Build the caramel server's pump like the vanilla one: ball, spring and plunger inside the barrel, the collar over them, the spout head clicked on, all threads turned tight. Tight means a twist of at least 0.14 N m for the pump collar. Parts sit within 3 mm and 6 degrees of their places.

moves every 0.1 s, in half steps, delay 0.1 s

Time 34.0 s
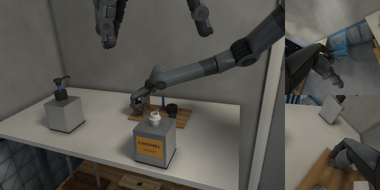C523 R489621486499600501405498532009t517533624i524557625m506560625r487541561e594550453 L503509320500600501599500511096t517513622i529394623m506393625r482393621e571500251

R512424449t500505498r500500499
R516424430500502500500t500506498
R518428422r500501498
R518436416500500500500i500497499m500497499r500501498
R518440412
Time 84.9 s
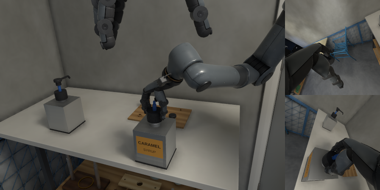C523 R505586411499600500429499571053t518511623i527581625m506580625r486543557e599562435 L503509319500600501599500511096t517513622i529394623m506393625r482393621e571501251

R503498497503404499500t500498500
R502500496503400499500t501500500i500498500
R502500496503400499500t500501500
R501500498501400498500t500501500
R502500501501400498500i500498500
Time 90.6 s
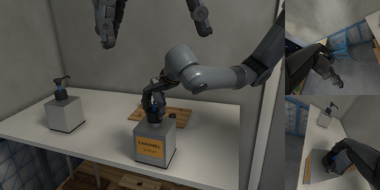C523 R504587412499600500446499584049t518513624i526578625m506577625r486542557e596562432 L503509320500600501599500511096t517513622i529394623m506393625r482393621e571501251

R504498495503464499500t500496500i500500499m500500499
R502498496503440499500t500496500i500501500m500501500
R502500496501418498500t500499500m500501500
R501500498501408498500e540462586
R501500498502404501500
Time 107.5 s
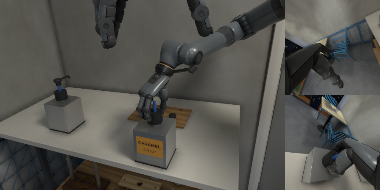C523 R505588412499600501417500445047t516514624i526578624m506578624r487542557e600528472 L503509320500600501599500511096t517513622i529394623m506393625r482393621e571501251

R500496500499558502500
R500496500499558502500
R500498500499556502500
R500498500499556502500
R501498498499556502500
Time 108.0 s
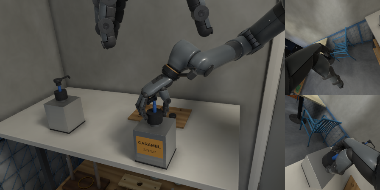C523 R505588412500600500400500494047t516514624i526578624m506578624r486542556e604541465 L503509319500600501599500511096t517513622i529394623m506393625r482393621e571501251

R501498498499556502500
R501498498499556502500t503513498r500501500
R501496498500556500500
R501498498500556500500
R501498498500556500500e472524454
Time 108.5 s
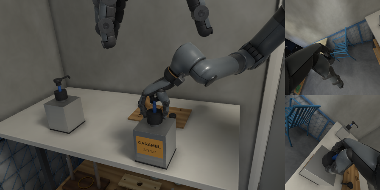C523 R505588412500600500411500545047t517515623i526578625m506578624r486543556e602553453 L503509320500600501599500511096t517513622i529394623m506393625r482393621e571501251

R501496498499556502500
R501496498500556500500
R501498498500552500500
R501498498500532500500
R502496496500512500500
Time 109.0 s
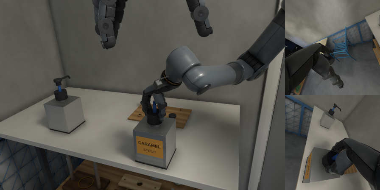C523 R505588412499600500443499582047t517515623i526578625m506578624r486543556e595559439 L503509319500600501599500511096t517513622i529394623m506393625r482393621e571501251

hold
hold
R501496498500500500500t501510499i499494499m500494499
Rt500503500i500498500m500498500
R501496498502496501500t500499500i500501500m500501500
R501498498502484501500t500499500i500501500m500501500
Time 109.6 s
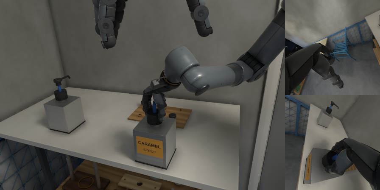C523 R505588412499600500445500583048t517514623i526579625m506578625r486543556e594559438 L503509320500600501599500511096t517513622i529394623m506393625r482393621e571501251

R501498498501460498500t500498500i500502500m500502500
R502500501501434498500t500498500i500502500m500502500e529474566
R501500503502414501500t500497500i500502500
R501502503502400501500t500498500m500502500r500499501
R501500503503394499500t500499500r500498504
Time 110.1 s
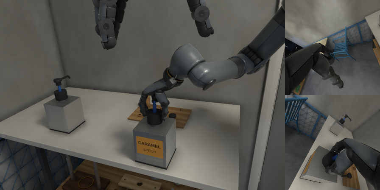C523 R504588411499600501414499551054t517511624i527581625m506581625r486543556e600554450 L503509319500600501599500511096t517513622i529394623m506393625r482393621e571501251

R502500501503392499500r500497506e517418584
R500500500501392498500r500498506
R499500502501392498500r500499506
R499500502500398500500
R499500502500404500500r500500503e452424522
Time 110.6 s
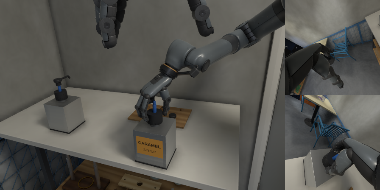C523 R505588411500600502410501456056t517510624i527582625m506583625r487540564e602533470 L503509319500600501599500511096t517513622i529394623m506393625r482393621e571501251

R498500504501408498500t500501500
R499498502501408498500
R498498499499414497500
R499498497499426497500
R501498498499448497500
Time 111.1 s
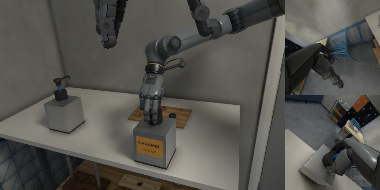C523 R505588412498600502473501404055t517511624i527582625m506583625r487540567e588522470 L503509319500600501599500511096t517513622i529394623m506393625r482393621e571501251

R502498501501474498500
R502498501
R500498500500500500500
R500500500
Rt500505500i500495500m500495500
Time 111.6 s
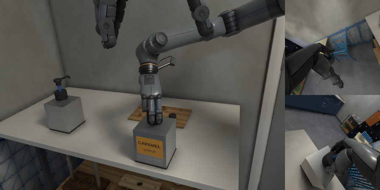C523 R505588412499600501497501400055t517511624i527582625m506583625r487540567e583524467 L503509319500600501599500511096t517513622i529394623m506393625r482393621e571501251

R500500500500502500500
R500500500500504500500t500501500i500495500m500495500
R500500500500504500500t500499500i500501500m500494500
R500500500500512500500t500503500i500499500m500498499
R500500500500530500500t501509500i500496500m500497499r500501498
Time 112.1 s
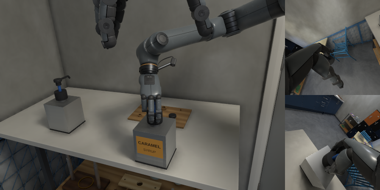C523 R505588412499600501495501400050t517512624i526579625m506578625r487540567e584524467 L503509319500600501599500511096t517513622i529394623m506393625r482393621e571501251

R501500503500546500500t501515498i499493499m500495498r500500497
R502500501499554502500r500500497
R500500500499556502500t501514498i499493499m500493498r500500497
R500498500497556501500i499492499r500500497
R501498498497556501500r500500497
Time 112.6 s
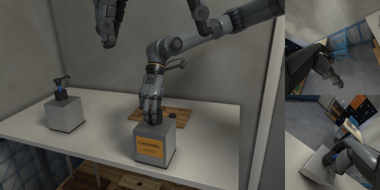C523 R505588412499600502456501410047t517515623i526579625m506578624r487540563e591521472 L503509319500600501599500511096t517513622i529394623m506393625r482393621e571501251

R501498498499556502500r500500497
R501498498497556501500
R501498498497558501500r500501497
R500498500499558502500
R500496500499558502500
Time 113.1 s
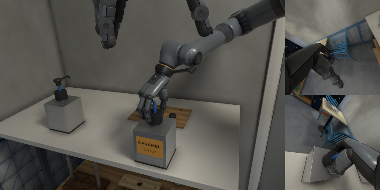C523 R505588412499600501417500444047t516514623i526578625m506578624r487541559e599525473 L503509320500600501599500511096t517513622i529394623m506393625r482393621e571501251

R500496500499558502500t502513499m500493499r500501499
R500496500499558502500
R500496500499556502500
R500496500499556502500
R500496500499556502500
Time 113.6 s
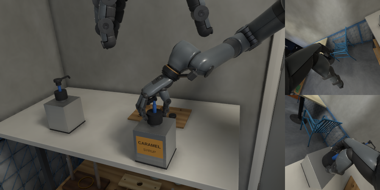C523 R505588412499600501400499493047t516514624i526578625m506578625r487542557e603540466 L503509319500600501599500511096t517513622i529394623m506393625r482393621e571501251

R500498500499558502500t504514498r500501500
R501498498500548500500
R501498498500524500500
hold
hold
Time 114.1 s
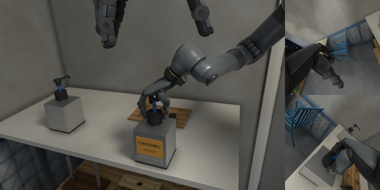C523 R505588412499600501406499533047t515514623i526577625m506578625r486543557e601549457 L503509319500600501599500511096t517513622i529394623m506393625r482393621e571501251

hold
Rt506514498
hold
hold
hold
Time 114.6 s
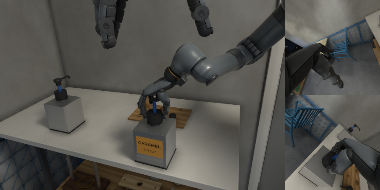C523 R505588412499600501406499533047t516514623i526577625m506578625r486543557e601549457 L503509319500600501599500511096t517513622i529394623m506393625r482393621e571501251

R500498500500500500500t503508500i500496500m500496499
Rt500501500i500499500m500499500
Rt500499500i500501500m500501500
Rt500499500i500502500m500502500
Rt500499500i500502500m500502500
R503494499t500498500i500503500m500503500
R503474499500498500500t500497500i500503500m500503500
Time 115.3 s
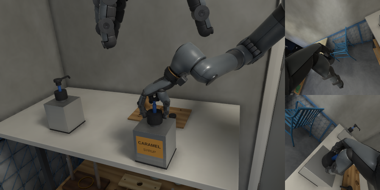C523 R505588412499600501406499533051t516512624i527580625m506580625r486543557e601549457 L503509319500600501599500511096t517513622i529394623m506393625r482393621e571501251

R500452500t500498500m500503500r500499503
R500434500t501499500r500499505
R501424503t501500500r500499505
R504432506500502500500r500499505
R507450514r500499504
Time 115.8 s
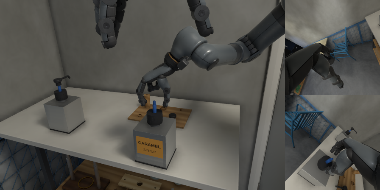C523 R505575412499600501405499532056t517510624i527582625m506583625r487542561e598547458 L503509319500600501599500511096t517513622i529394623m506393625r482393621e571501251

R514482537500502500500r500499504e521484523
R521508560500504500500
R529530577500506500500t500501500
R534544586500506500500
R534552586500508500500
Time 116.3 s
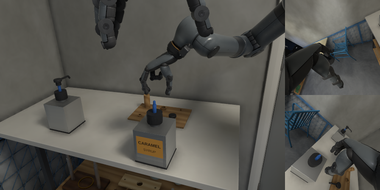C523 R509571423499600501406499535056t517510624i527582625m506583625r487541566e607544464 L503509319500600501599500511096t517513622i529394623m506393625r482393621e571501251

R533556583500510500500
R531558582500510500500
R531562582500510500500e559488505
R530564579502510501500e552490502
R531566578502510501500
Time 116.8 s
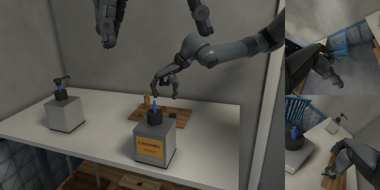C523 R517585443499600500409499542056t517511624i527582625m506583625r487541566e626541467 L503509319500600501599500511096t517513622i529394623m506393625r482393621e571501251

R530566575500508500500
R529568571500508500500
R527574567500508500500
R523576556500506500500
R515564535
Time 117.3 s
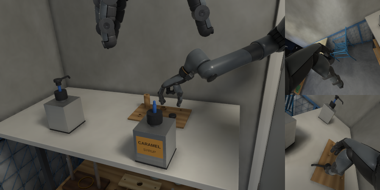C523 R525605465499600500413499550056t517511624i527582625m506583625r487541566e636541465 L503509319500600501599500511096t517513622i529394623m506393625r482393621e571501251

R508548517500502500500
R502526505
hold
hold
hold
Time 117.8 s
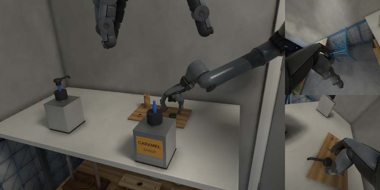C523 R527615471499600500414499551056t517511624i527582625m506583625r487541566e636544462 L503509319500600501599500511096t517513622i529394623m506393625r482393621e571501251

hold
R501514498t500505500i500495500m500494499
R503528499e495506496
R503534499503498499500t500505500i500495500m500495500
R500528500t500504500i500495500m500495500
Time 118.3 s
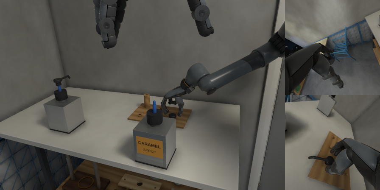C523 R528618470499600500414499551049t517514624i526579625m506579624r487541566e636545462 L503509319500600501599500511096t517513622i529394623m506393625r482393621e571501251

R500518500500500500500t500504500i500495500m500495500
Rt500504500i500495500m500495500
Rt500504500i500495500m500495500
Rt500504500i500495500m500495500
Rt500504500i500495500m500495500
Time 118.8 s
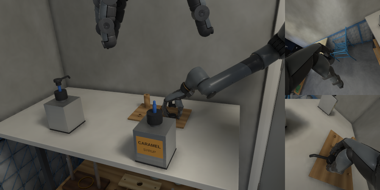C523 R528622471499600501414499551034t517520624i526571625m506571625r487541566e635546461 L503509319500600501599500511096t517513622i529394623m506393625r482393621e571501251

Rt500504500i500495500m500495500
Rt500499500i499495500m500500499
Rt500505499i500498499m500498499
Rt501515497i500495498m500494498r500500498
Rt502519496i500494498m500492498r500500497
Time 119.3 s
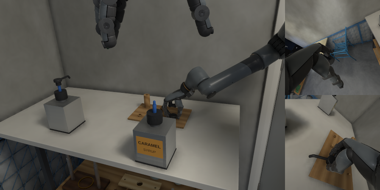C523 R528622471499600501414499551030t517521624i525567625m506568624r487541566e635546461 L503509319500600501599500511096t517513622i529394623m506393625r482393621e571501251

Ri499493498
Ri499491498m500491497r500500497
Rr500500497
Rt501517496
Rt501518496r500500497
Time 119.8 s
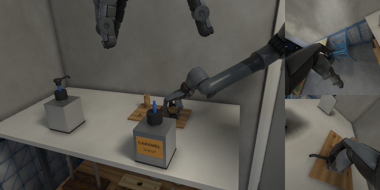C523 R528622471499600501414499551027t517523624i525566625m506567624r487541561e635546461 L503509319500600501599500511096t517513622i529394623m506393625r482393621e571501251

hold
R500496500
R500474500t502518495m500491497r500501498
R501446498t502519495r500501498
R498420490500502500500i499491498m500490497
R494402480500504500500t502519495i499490497r500501499
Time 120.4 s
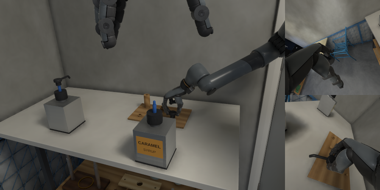C523 R528617470499600501414499551027t516524624i525567625m506567624r487541558e636544462 L503509319500600501599500511096t517513622i529394623m506393625r482393621e571501251

R487396466499506502500t503521494m500489496r500501499e495474522
R482400452499506502500t503523493i499488496m500488495
R477406444498506499500i499489497
R475410438498506499500
R473414433499508502500
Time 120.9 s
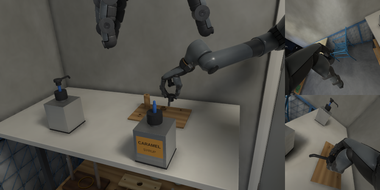C523 R524591460498600500416498555027t517524623i525566624m506567624r486543557e634539467 L503509319500600501599500511096t517513622i529394623m506393625r482393621e571501251

R473420428499508502500e437508502
R471424423498508499500e425508501
R471428419498506499500
R468432415499506502500
R466436414499506502500
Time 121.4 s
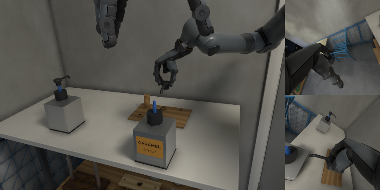C523 R517569441497600500420498561027t517524623i525566625m506567624r486543557e617542466 L503509319500600501599500511096t517513622i529394623m506393625r482393621e571501251

R466440410497506501500
R467446408498506499500
R467462413498504499500e404502454
R472478421500504500500e423500456
R482504448e460504471
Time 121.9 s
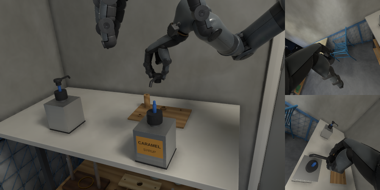C523 R508556419496600499424497565027t517524623i525566625m506567624r486543557e590545457 L503509319500600500599500511096t517513622i529394623m506393625r482393621e571501251

R493522477497500501500e492506488
R500520496
R501506503
hold
hold
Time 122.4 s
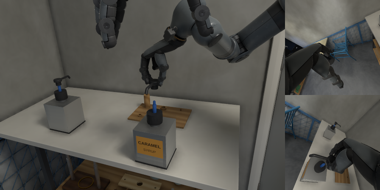C523 R505557410496600499425498566027t517524623i525566625m506567624r486543557e585545453 L503509320500600501599500511096t517513622i529394623m506393625r482393621e571501251

hold
R501508498502504501500
R502516501503508499500
R500528500503510499500
R500536500
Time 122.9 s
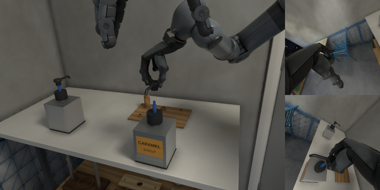C523 R505559410496600500427497568027t517524623i525566625m506567624r486543557e585546452 L503509319500600501599500511096t517513622i529394623m506393625r482393621e571501251

R500534500500504500500
R500528500500502500500
R500518500
R502510501
R501506503
